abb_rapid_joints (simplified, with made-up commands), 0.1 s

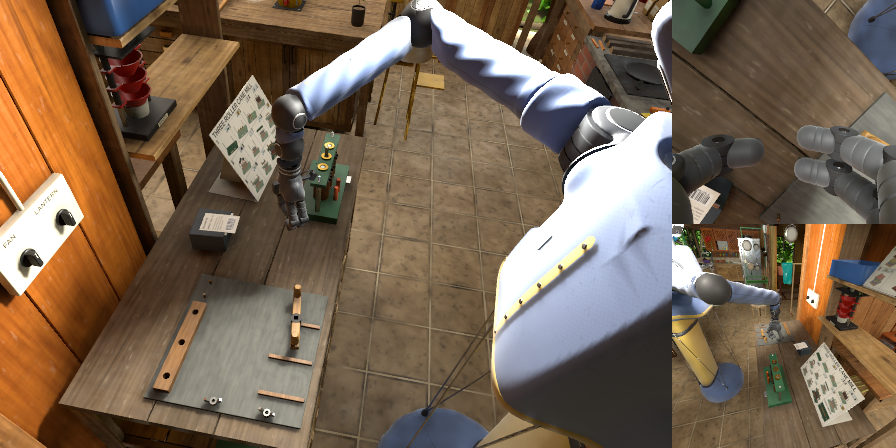R joints 96 44 -114 103 -68 1 12, 741 -275 173, -1 4 -100, -71 70 3, 26, tips 0 -28 159, 15 20 160, -15 20 160. Torso joints 902. Base. Camera 396 560 1116, 16 -67 -73, -95 -31 7
MoveAbsJ [95.5,44.2,-113.8,103.2,-68.3,0.6,12.4], v10, fine, tool0;
g_MoveTo 26.1;
Set_thumb [0.0,-28.4,158.6];
Set_index [15.2,20.1,160.2];
Set_middle [-15.2,20.3,160.2];
Set_torso [902.0];
Set_base [0.0,0.0,0.0];

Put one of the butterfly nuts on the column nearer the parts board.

MoveAbsJ [93.8,40.7,-112.3,103.1,-68.4,-0.4,18.6], v300, fine, tool0;
g_MoveTo 19.8;
Set_thumb [0.0,-22.3,158.6];
Set_index [15.2,19.8,160.2];
Set_middle [-15.2,19.5,160.1];
Set_torso [901.2];
